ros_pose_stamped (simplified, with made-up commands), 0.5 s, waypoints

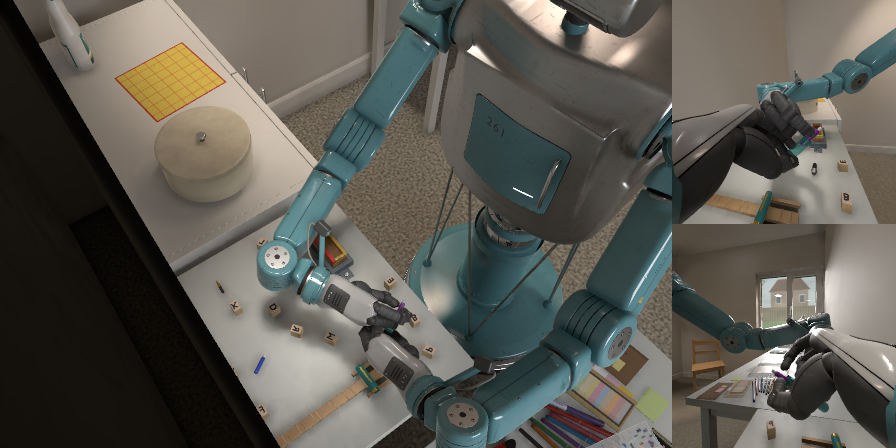R 491 65 140, -66 53 -54, 27 83 49, 7, tips 18 31 106, 21 61 108, 6 44 65. L 531 71 122, -48 -50 -72, -41 86 -32, 8, tips 16 -36 124, 24 -59 125, 7 -59 125. Base. Camera 833 294 1020, -36 -41 -84, -73 68 -2
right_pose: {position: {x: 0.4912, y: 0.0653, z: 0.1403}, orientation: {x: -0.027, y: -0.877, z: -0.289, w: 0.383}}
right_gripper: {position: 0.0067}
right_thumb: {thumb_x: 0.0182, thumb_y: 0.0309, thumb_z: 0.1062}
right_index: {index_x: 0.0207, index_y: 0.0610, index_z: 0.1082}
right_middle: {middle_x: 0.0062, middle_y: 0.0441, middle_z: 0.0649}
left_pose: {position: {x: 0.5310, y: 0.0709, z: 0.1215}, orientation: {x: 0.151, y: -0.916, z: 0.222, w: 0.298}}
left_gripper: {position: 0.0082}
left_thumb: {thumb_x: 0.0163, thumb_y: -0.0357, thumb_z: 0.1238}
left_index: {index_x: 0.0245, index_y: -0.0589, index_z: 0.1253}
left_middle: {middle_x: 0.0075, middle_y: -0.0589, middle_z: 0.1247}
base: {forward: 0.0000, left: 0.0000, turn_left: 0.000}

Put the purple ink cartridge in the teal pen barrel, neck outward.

right_pose: {position: {x: 0.4930, y: 0.0619, z: 0.1445}, orientation: {x: -0.028, y: -0.876, z: -0.289, w: 0.386}}
right_gripper: {position: 0.0119}
right_thumb: {thumb_x: 0.0180, thumb_y: 0.0284, thumb_z: 0.1062}
right_index: {index_x: 0.0175, index_y: 0.0657, index_z: 0.1082}
right_middle: {middle_x: 0.0062, middle_y: 0.0445, middle_z: 0.0791}
left_pose: {position: {x: 0.5309, y: 0.0707, z: 0.1217}, orientation: {x: 0.150, y: -0.917, z: 0.222, w: 0.296}}
left_gripper: {position: 0.0000}
left_thumb: {thumb_x: 0.0205, thumb_y: -0.0638, thumb_z: 0.1108}
left_index: {index_x: 0.0212, index_y: -0.0441, index_z: 0.1194}
left_middle: {middle_x: 0.0057, middle_y: -0.0452, middle_z: 0.1177}
